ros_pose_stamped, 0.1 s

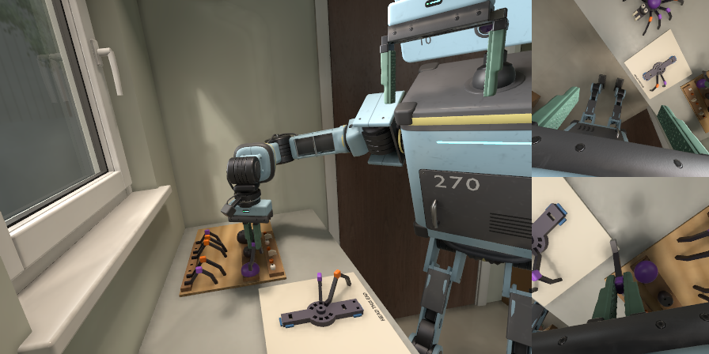R 432 -452 914, 0 0 -100, 42 -91 0, 11. L 431 -33 1272, 0 0 -100, 0 -100 0, 110. Base. Camera 888 70 1290, -69 -68 -27, -67 73 -12
right_pose: {position: {x: 0.4319, y: -0.4518, z: 0.9135}, orientation: {x: 0.977, y: 0.213, z: 0.000, w: 0.002}}
right_gripper: {position: 0.0107}
left_pose: {position: {x: 0.4306, y: -0.0332, z: 1.2716}, orientation: {x: -1.000, y: -0.001, z: 0.001, w: 0.001}}
left_gripper: {position: 0.1100}
base: {forward: 0.0000, left: 0.0000, turn_left: 0.000}

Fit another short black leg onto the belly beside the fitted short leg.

right_pose: {position: {x: 0.4199, y: -0.3903, z: 0.9091}, orientation: {x: 0.928, y: 0.373, z: -0.001, w: -0.002}}
right_gripper: {position: 0.0059}
left_pose: {position: {x: 0.4307, y: -0.0332, z: 1.2717}, orientation: {x: -1.000, y: -0.001, z: 0.000, w: 0.000}}
